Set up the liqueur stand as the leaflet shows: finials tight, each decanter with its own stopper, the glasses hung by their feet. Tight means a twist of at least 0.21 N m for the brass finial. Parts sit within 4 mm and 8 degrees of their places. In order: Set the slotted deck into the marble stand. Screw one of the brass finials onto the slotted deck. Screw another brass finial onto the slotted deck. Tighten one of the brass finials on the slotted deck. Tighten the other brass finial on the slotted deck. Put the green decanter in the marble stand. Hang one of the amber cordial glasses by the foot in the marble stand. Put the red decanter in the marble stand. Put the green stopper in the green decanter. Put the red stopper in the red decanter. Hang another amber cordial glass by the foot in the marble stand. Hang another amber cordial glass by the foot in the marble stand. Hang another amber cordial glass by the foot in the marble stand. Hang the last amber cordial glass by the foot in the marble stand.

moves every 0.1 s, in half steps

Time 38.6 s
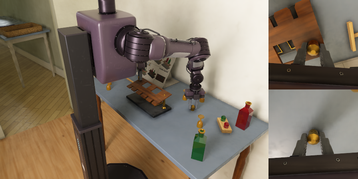C529 R586688529500600499600500504027e566573473 L505659580500600499483501599027e447559612

R487460499500492500500
R475438497500482500500
R458422498500470500500
R447412498500462500500
R436410498501456502500
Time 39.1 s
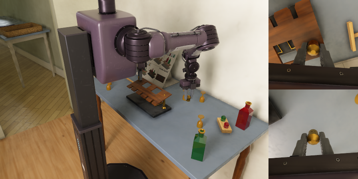C529 R578670529501600500597499526027e570559467 L505659580500600499483501599027e447559612

R428414497499448503500
R419422497498442501500
R410444496498436501500
R405468496498432501500
R414492496500438500500
